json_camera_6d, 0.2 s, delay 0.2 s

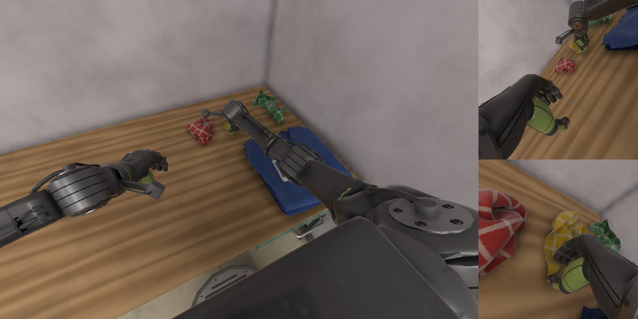R -32 -129 848, 0 60 80, 6 -80 60, 32, tips 15 23 124, 21 70 125, 4 70 125, -12 71 121, -28 73 109. L -222 48 511, 1 46 89, -9 88 -46, 40, tips 15 -20 124, 21 -74 125, 4 -74 125, -13 -75 122, -28 -77 109. Base. Head -25 52. Camera 1385, 0 -62 -79
{"right": {"position": [-0.032, -0.129, 0.848], "rotation": [-0.998, -0.049, 0.037, 0.062, -0.796, 0.603], "gripper": 0.032, "thumb": [0.015, 0.023, 0.124], "index": [0.021, 0.070, 0.125], "middle": [0.004, 0.070, 0.125], "ring": [-0.012, 0.071, 0.121], "little": [-0.028, 0.073, 0.109]}, "left": {"position": [-0.222, 0.048, 0.511], "rotation": [0.996, 0.072, -0.047, -0.086, 0.883, -0.461], "gripper": 0.040, "thumb": [0.015, -0.020, 0.124], "index": [0.021, -0.074, 0.125], "middle": [0.004, -0.074, 0.125], "ring": [-0.013, -0.075, 0.122], "little": [-0.028, -0.077, 0.109]}, "base": [0.000, 0.000, 0.000], "head": [-0.438, 0.907]}

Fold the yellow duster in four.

{"right": {"position": [-0.032, -0.126, 0.850], "rotation": [-0.998, -0.049, 0.039, 0.062, -0.792, 0.607], "gripper": 0.018, "thumb": [0.015, 0.031, 0.124], "index": [0.021, 0.065, 0.125], "middle": [0.004, 0.062, 0.125], "ring": [-0.012, 0.063, 0.121], "little": [-0.027, 0.064, 0.109]}, "left": {"position": [-0.222, 0.048, 0.511], "rotation": [0.996, 0.072, -0.047, -0.086, 0.883, -0.461], "gripper": 0.040, "thumb": [0.015, -0.019, 0.124], "index": [0.021, -0.075, 0.125], "middle": [0.005, -0.075, 0.125], "ring": [-0.013, -0.074, 0.122], "little": [-0.027, -0.077, 0.109]}, "base": [0.000, 0.000, 0.000], "head": [-0.437, 0.907]}
